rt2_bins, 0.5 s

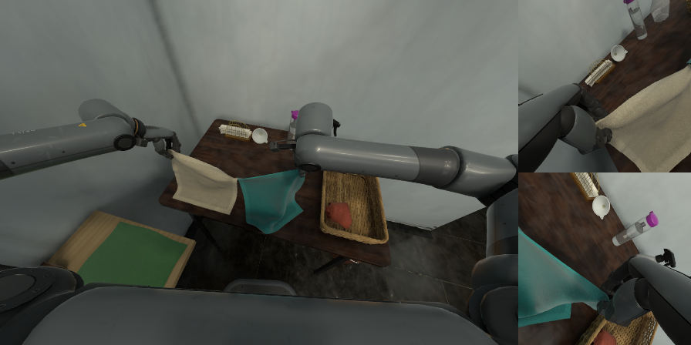R 468 -116 912, -31 -18 -93, 95 -1 -31, 0, tips 16 42 122, 24 56 124, 6 58 124, -13 53 121. L 524 330 911, -8 2 -100, -92 39 8, 0, tips 16 -42 121, 25 -58 124, 6 -60 123, -13 -55 121. Base. Head 3 53. Camera 124 4 1357, 60 3 -80, 5 -100 0

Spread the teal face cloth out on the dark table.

0 196 123 72 127 98 100 255 128 128 128 128 128 128 128 127 128 128 128 128 202 122 72 124 118 154 255 128 128 128 128 128 128 128 128 128 128 128 128 128 128 128 128 128
